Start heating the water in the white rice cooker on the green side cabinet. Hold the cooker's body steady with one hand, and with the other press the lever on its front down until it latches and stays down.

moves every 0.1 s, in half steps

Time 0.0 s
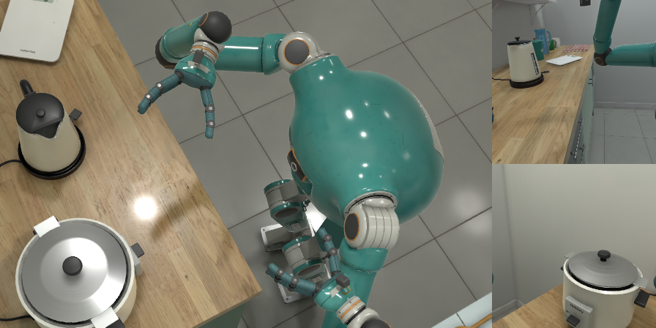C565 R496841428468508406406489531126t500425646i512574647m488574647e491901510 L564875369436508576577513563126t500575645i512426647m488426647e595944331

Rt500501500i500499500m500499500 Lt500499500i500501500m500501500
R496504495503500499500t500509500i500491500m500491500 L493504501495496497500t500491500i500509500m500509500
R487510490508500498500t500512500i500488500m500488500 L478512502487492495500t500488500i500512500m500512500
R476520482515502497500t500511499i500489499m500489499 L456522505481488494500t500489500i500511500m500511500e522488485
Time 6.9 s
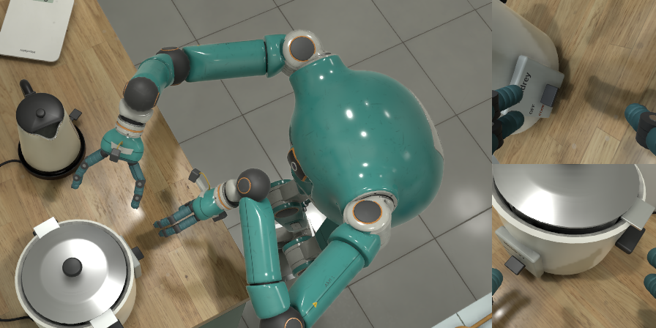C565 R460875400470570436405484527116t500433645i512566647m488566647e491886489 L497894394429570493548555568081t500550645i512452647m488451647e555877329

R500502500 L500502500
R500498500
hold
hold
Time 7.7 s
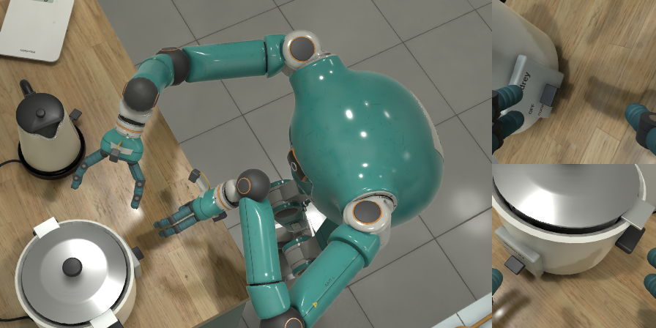C565 R460875400470571436405484527116t500433645i512566647m488566647e491886489 L497894394430571493548555568081t500550645i512452647m488451647e555877329

hold
hold
hold
hold
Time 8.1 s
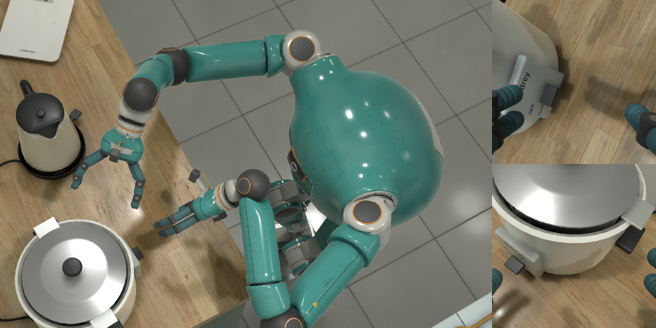C565 R460875400470571436405484527116t500433645i512566647m488566647e491886489 L497894394430571493548555568081t500550645i512452647m488451647e555877329

done
